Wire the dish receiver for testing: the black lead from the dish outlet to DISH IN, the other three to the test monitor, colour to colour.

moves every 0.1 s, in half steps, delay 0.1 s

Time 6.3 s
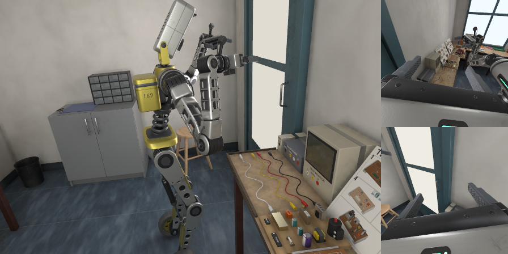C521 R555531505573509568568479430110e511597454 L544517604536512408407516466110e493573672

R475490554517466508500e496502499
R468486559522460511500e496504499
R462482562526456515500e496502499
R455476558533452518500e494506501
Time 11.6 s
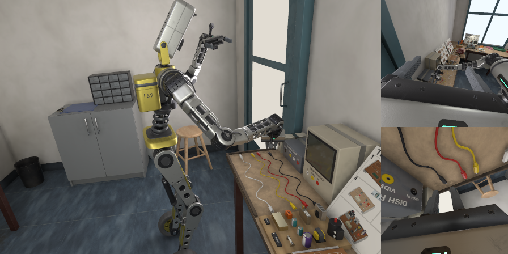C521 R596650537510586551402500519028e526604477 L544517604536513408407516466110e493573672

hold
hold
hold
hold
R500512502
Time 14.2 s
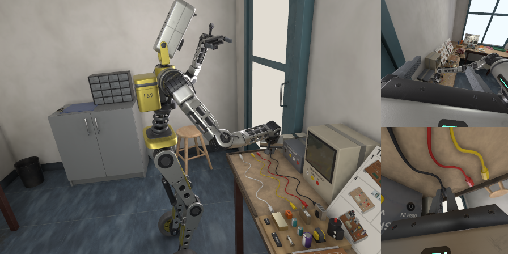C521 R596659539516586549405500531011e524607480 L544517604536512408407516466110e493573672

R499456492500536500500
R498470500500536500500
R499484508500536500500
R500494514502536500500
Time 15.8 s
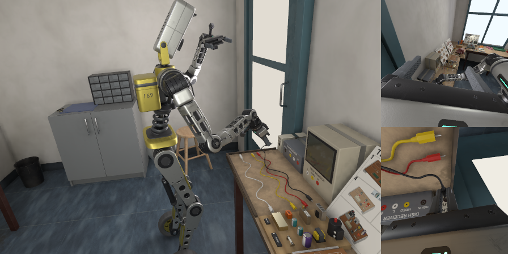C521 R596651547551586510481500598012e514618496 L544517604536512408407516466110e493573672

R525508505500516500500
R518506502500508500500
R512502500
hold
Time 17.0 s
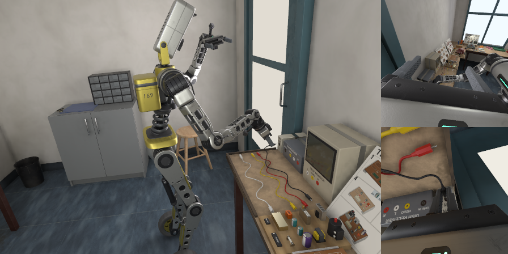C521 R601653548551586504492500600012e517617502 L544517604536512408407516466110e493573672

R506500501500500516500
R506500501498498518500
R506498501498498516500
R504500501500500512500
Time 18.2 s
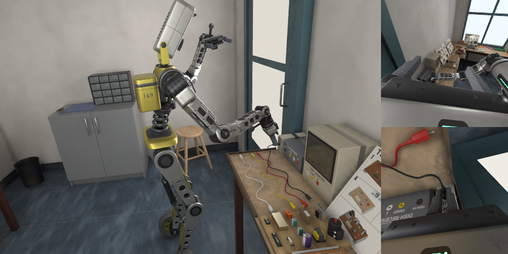C521 R607653549537593504491500600012e526611507 L544517604536512408407516466110e493573672

R522498501
R524498501
R522496501
hold
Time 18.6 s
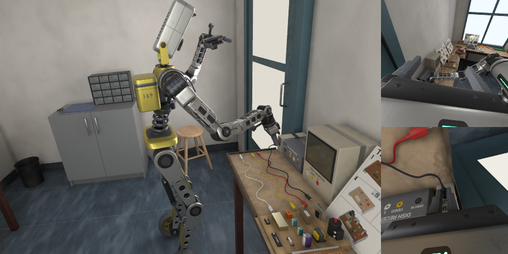C521 R608653549535594503491500600012e528610509 L543517604536512408407516466110e493573672

R514496500
R508498501
R502498500
R500498500
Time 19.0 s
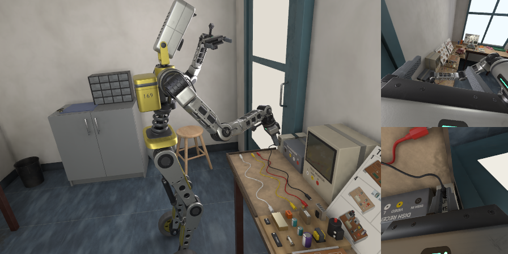C521 R608653549536593503491500600012e528610509 L544517604536512408407516466110e493573672

R498498500
hold
hold
R500498500500500500516
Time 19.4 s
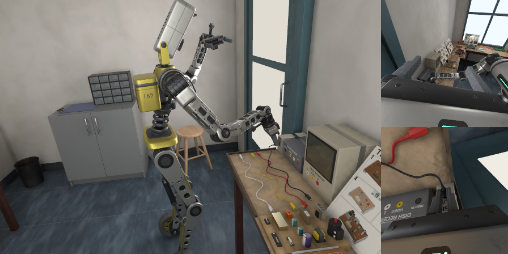C521 R608653549537593504491500600012e527611508 L544517604536512408407516466110e493573672

hold
hold
hold
hold
hold
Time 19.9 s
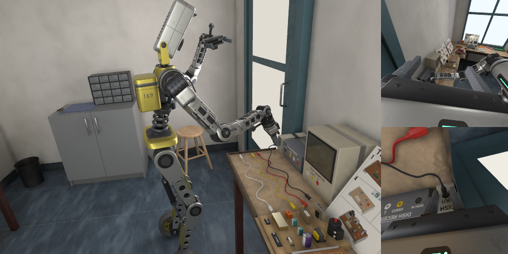C521 R608652549537593504491499600028e527611508 L544517604536512408407516466110e493573672

R492482497500504500500
R482464486500510500500
R475464453500520498500
R473474419499530496500
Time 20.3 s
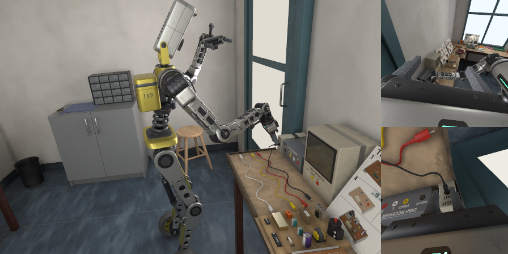C521 R605648547538593502496499600028e526611507 L544517604536512408407516466110e493573672

R474486397499536494500
R475492390499536494500
R475496388497536496500
R475498388497536496500
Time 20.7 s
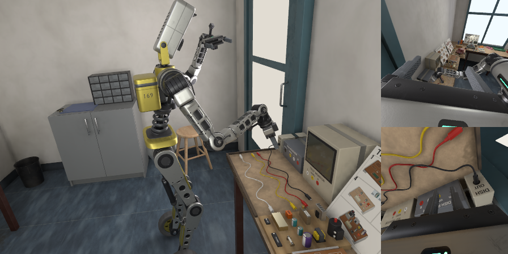C521 R600645524541591491522499598028e518616497 L544517604536512408407516466110e493573672

R477498388497538496500
R481498388497538494500
R495500388497536494500
R509502388496536497500
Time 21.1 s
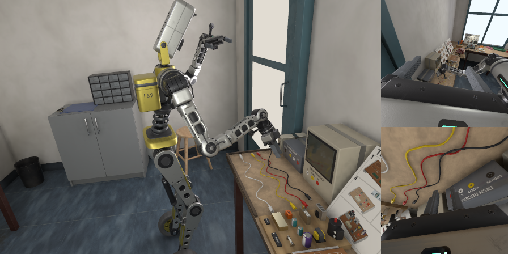C521 R595644500540589479548499588028e511617487 L544517604536512408407516466110e493573672

R519504388496538497500
R521504390496538497500
R523504390495538495500
R523504390495536495500
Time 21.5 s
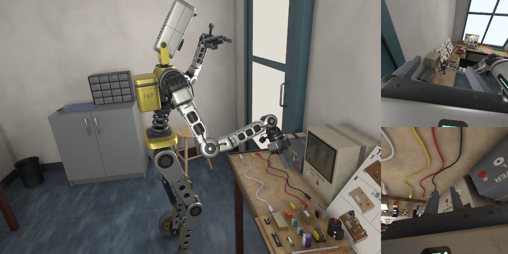C521 R599645476534587466570500571028e511616482 L544517604536512408407516466110e493573672

R522506394496536497500
R520510407496534499500e532476484
R515518433496526499500
R511524460498518498500
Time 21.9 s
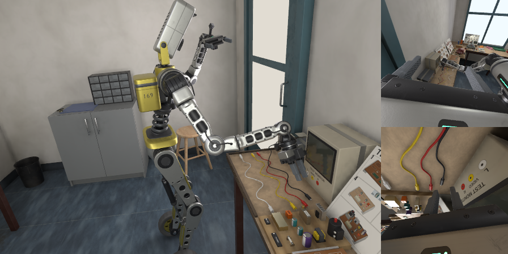C521 R604647455526586455586500551028e517611479 L544517604536512408407516466110e493573672

R506520481500510498500
R503512492
hold
R500502502500500500500
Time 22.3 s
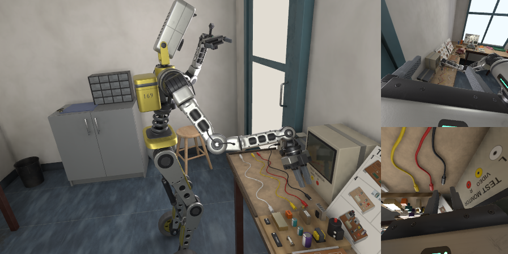C521 R605651451524585453589500545028e520610479 L544517604536512408407516466110e493573672

hold
hold
hold
R502512498
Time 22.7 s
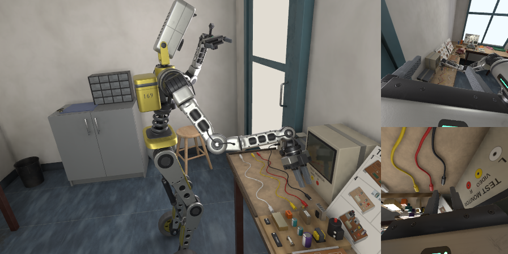C521 R605651451524585453589500545028e520610479 L544517604536512408407516466110e493573672

R504526497
R506540497
R506546497
R505540493
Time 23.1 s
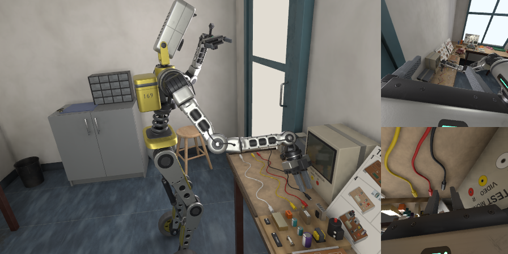C521 R606657451524585453589500545028e520610480 L544517604536512408407516466110e493573672

R505526489
R503514490
R501506494
hold
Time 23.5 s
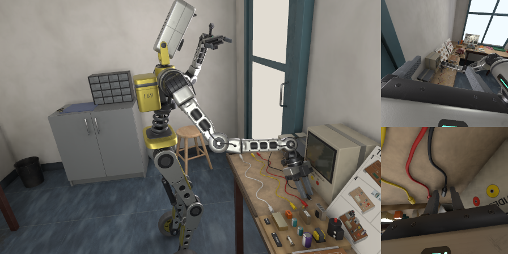C521 R606662449524585453589500545028e522609481 L544517604536512408407516466110e493573672

hold
R500500500500500500472
hold
hold
hold
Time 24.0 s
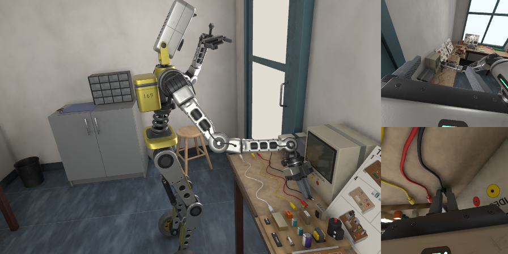C521 R606662449524585453589500545012e522609481 L544517604536512408407516466110e493573672

hold
hold
R497494504500494500500
R495486509500488500500
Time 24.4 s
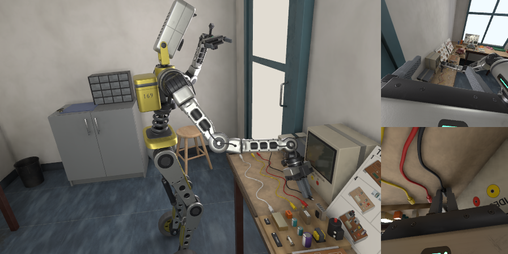C521 R606662449524585454589500546012e522609481 L544517604536512408407516466110e493573672

R495474509500480500500
R495462511500472500500
R494454513500468500500
R493456521500466500500
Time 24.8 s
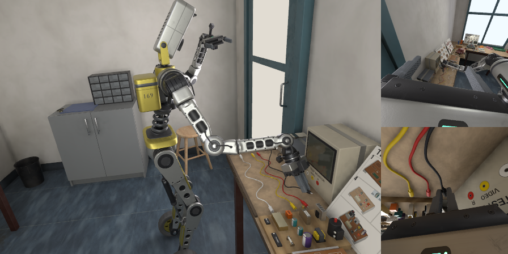C521 R605656451532585458580500560012e517611477 L544517604536512408407516466110e493573672

R489468554500466500500
R484484589500466500500
R480494608500468502500
R480494608500470502500
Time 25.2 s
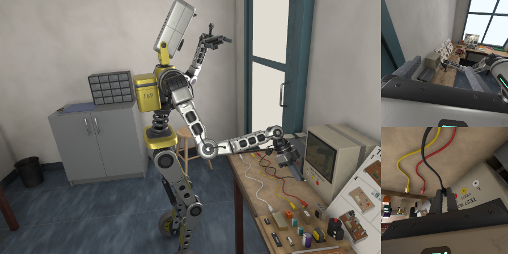C521 R602650465541585467562500578012e510613475 L544517604536512408407516466110e493573672

R480494608500470500500e479512511
R480494608500468500500
R484500609500468500500
R491502610502468500500
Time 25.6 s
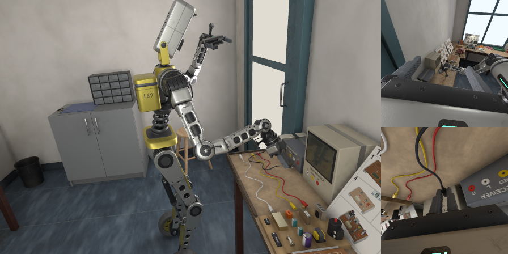C521 R598648488547585477543500590012e505616478 L544517604536512408407516466110e493573672

R497504609500468500500
R497504609500470500500
R497506611500470500500
R500506607502468500500
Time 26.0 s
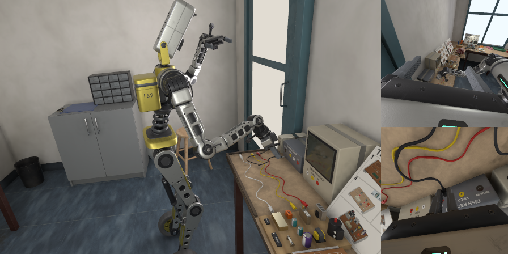C521 R597649512551585489521500598012e506618484 L544517604536512408407516466110e493573672

R506510586502468500500
R513512563500470500500
R521512534500476500500
R526508513500482500500
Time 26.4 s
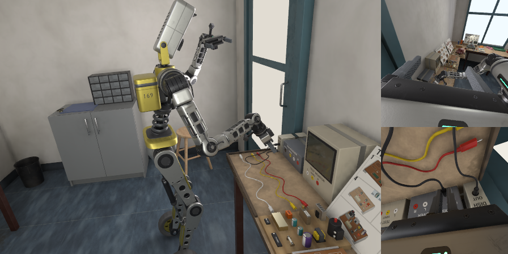C521 R599652529553585500498500600012e510619490 L544517604536512408407516466110e493573672

R520506501
R512502500
R506500499
hold
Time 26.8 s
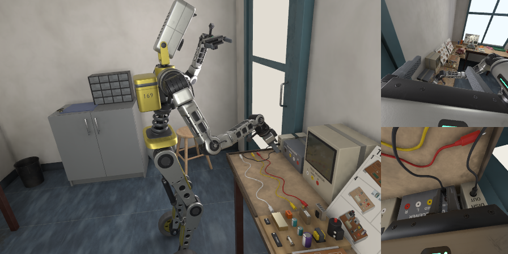C521 R602653529552585504493500600012e513617490 L544517604536512408407516466110e493573672

hold
R500500500500498500500
hold
hold
hold
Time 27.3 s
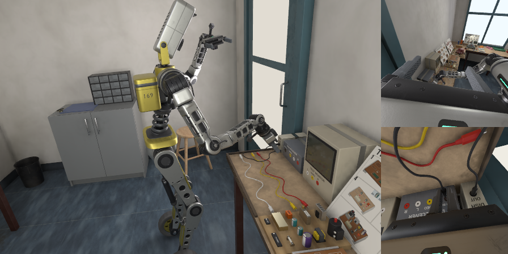C521 R603653529552585504492500600012e513617490 L544517604536512408407516466110e493573672

R506500501502502502500
R514498502502504502500
R514498502
R510500501
R508500501
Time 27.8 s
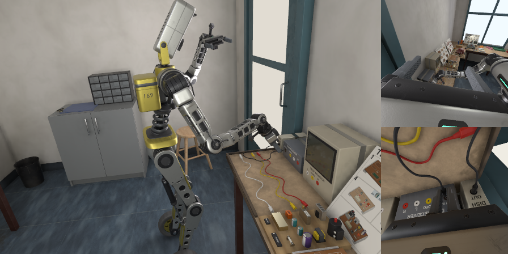C521 R605652530552586504494499600012e515617492 L544517604536512408407516466110e493573672

R510500501
R510500501
R510498503
R512498502
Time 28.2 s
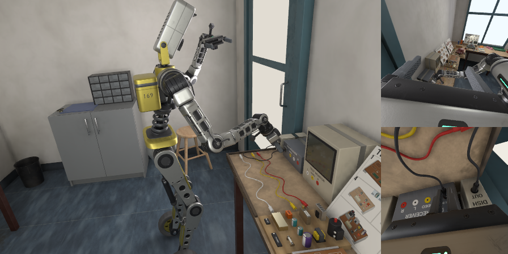C521 R607652530552586504493499600012e516616492 L544517604536512408407516466110e493573672

R518498502
R523496503
R527496502
R525496503
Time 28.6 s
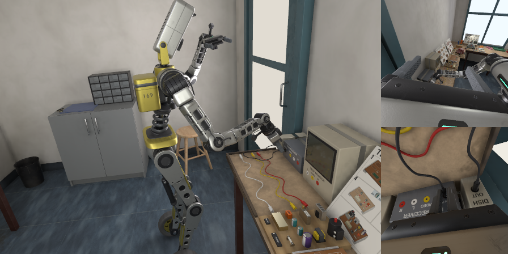C521 R608652530550586504494499600012e518615494 L543517604536512408407516466110e493573672

hold
R512496500
R506496501
R500496500
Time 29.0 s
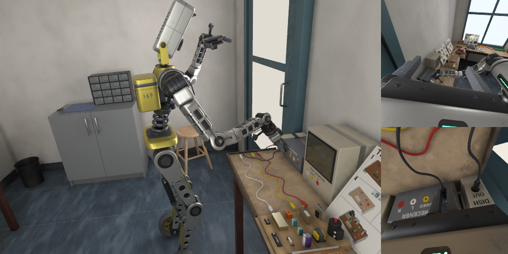C521 R609653530550587504493500600012e519615494 L544517604536512408407516466110e493573672

R498496500
hold
hold
R498498500500500498516
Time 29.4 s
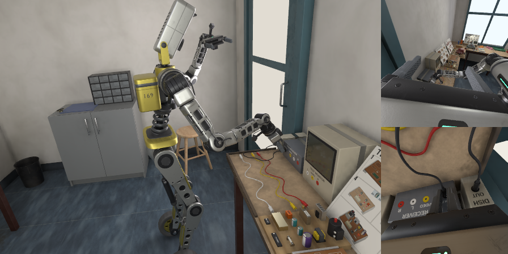C521 R609653530551586504493499600012e518615493 L544517604536513408407516466110e493573672

hold
R496498501
hold
hold
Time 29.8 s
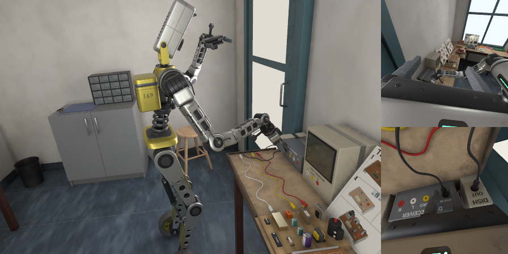C521 R609652530552585504493500600028e518615493 L544517604536512408407516466110e493573672

hold
R490484499500496500500
R478468499500488500500
R472466502500478500500
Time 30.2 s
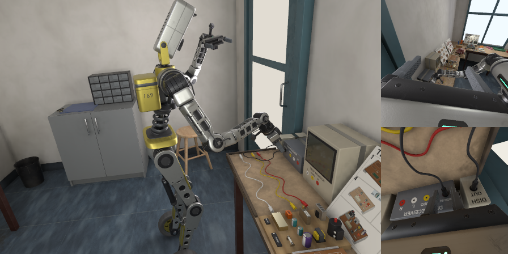C521 R607650530552585505491499600028e517616492 L544517604536512408407516466110e493573672

R470474504500470502500
R471486506500464502500
R475492507500464500500
R475496507500464500500
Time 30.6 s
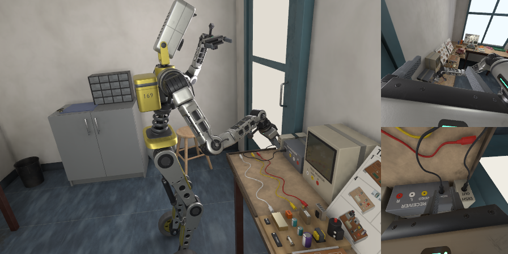C521 R601645531549586517469499595028e515615485 L544517604536512408407516466110e493573672

R475496507500464500500
R477498507500464500500
R477498507500462502500
R477496507500462502500
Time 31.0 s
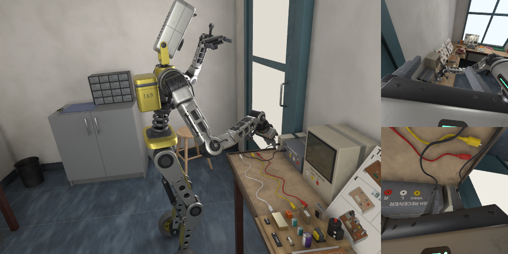C521 R596645533543586529445500583028e513613478 L544517604536512408407516466110e493573672

R477496507500464500500
R477500507498464500500
R479502509498464500500
R481502509500464500500
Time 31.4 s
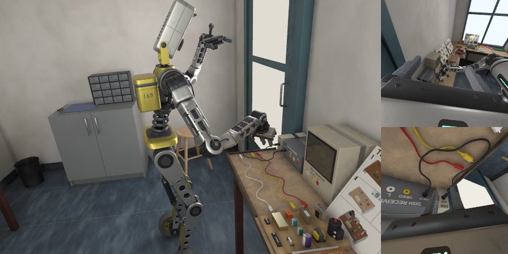C521 R591644534533586539424500565028e514610473 L544517604536512408407516466110e493573672

R481504509500464500500
R481504507500464500500
R481504507500464500500
R481504507500464500500
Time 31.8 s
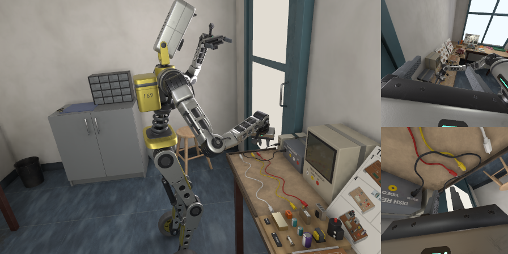C521 R586645536522586546409500542028e515608470 L544517604536512408407516466110e493573672

R483504508498464500500
R483508508498466500500
R485512508500468502500
R489518510500474502500
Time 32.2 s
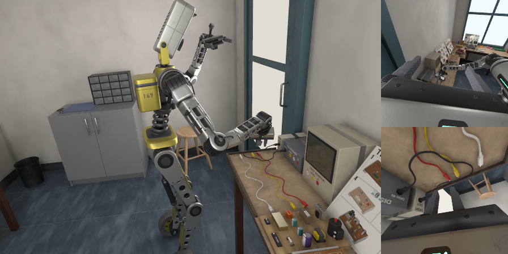C521 R583646538509586549402500517028e518606470 L544517604536512408407516466110e493573672

R495524511500482500500
R499520508500490500500
R501512504500496500500
R498504500500498500500
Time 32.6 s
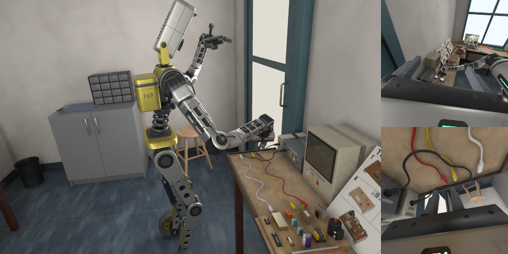C521 R582650539502586550400500505028e520606472 L544517604536512408407516466110e493573672

R500502500
hold
R500500500
hold
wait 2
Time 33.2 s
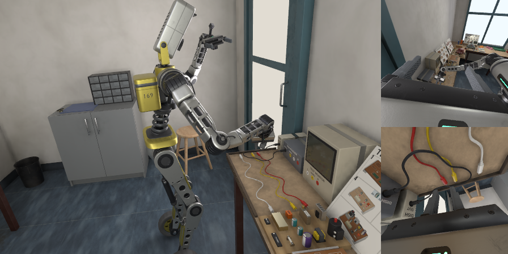C521 R582651539502586550400500505028e520606473 L544517604536512408407516466110e493573672

R500514500500500500496
R502528502
R503544504
R503552506
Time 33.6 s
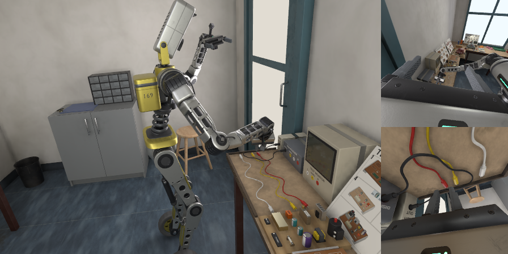C521 R582655540502586551400500505024e519607473 L544517604536512408407516466110e493573672

R500542512
R498522518
R498508514
R499502508
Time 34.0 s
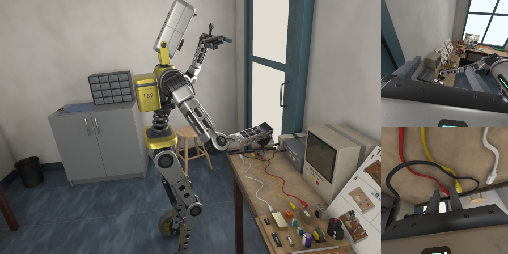C521 R582662542502586551400500505023e519609477 L544517604536512408407516466110e493573672

R501500504
R500500502
hold
hold
R500500500500500500476
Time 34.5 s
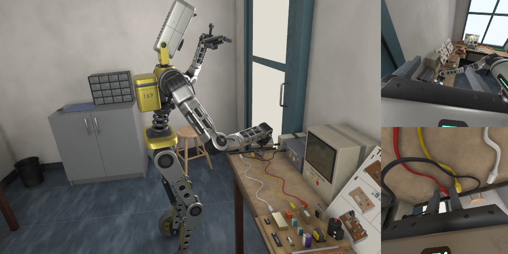C521 R582662543502586550400500505023e519609478 L544517604536512408407516466110e493573672

hold
hold
hold
hold
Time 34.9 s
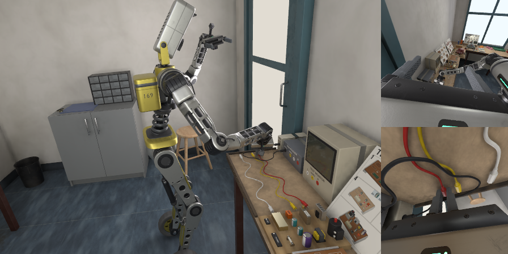C521 R582662543502586551400500505011e519609478 L544517604536512408407516466110e493573672

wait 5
R498496486500504500500
R497490474500512500500
R497478466500520500500
R499470464500528500500
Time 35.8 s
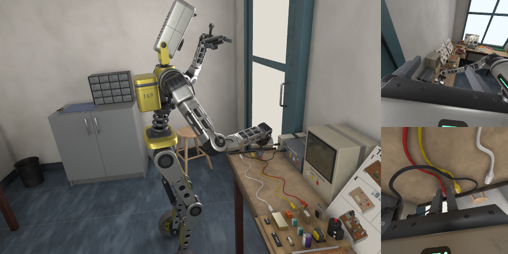C521 R581661540505586550401500511011e517609475 L544517604536512408407516466110e493573672

R500462468500534500500
R501460476500536500500
R506466473500536500500
R512474466500536500500
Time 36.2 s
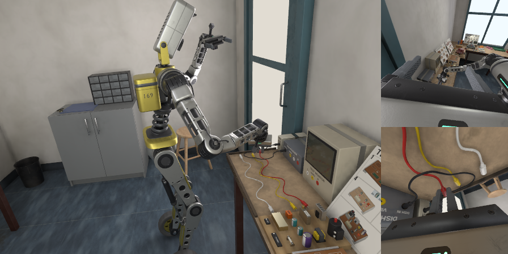C521 R581653533518586547406500535011e512608468 L544517604536512408407516466110e493573672

R518484457500536500500
R522490453500536500500
R526494450500536500500
R526494450500536500500
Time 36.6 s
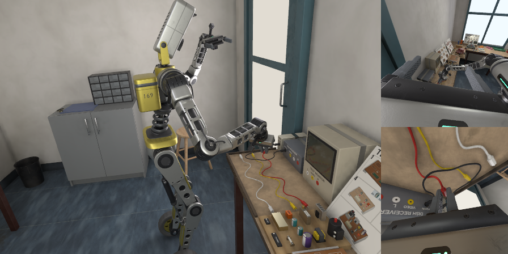C521 R585650524530586541419500559011e508607464 L544517604536512408407516466110e493573672

R524496452500538500500
R524496450498538500500
R526500450498536500500
R526504450500536500500
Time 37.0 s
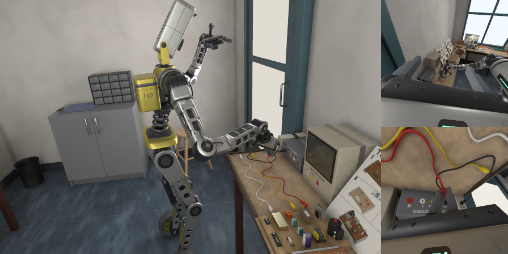C521 R591648513540586531438500579011e505607462 L544517604536512408407516466110e493573672

R524506450500536500500
R524506450500536500500
R526506450500538500500
R526506454500538500500
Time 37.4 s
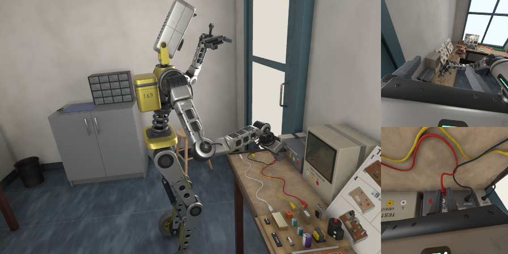C521 R596650502546586520462499592011e504608463 L544517604536512408407516466110e493573672

R526508468498534500500
R526512482498532500500
R525512493500526500500
R524508499500516500500
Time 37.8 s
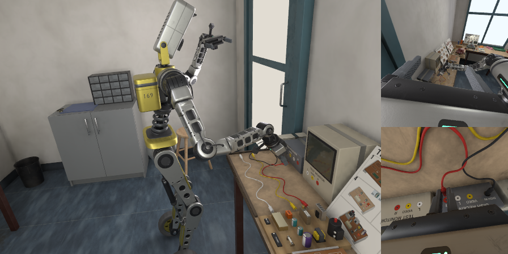C521 R602652496550587507486500599011e506610467 L544517604536512408407516466110e493573672

R518504502500508498500
R512502502
hold
hold
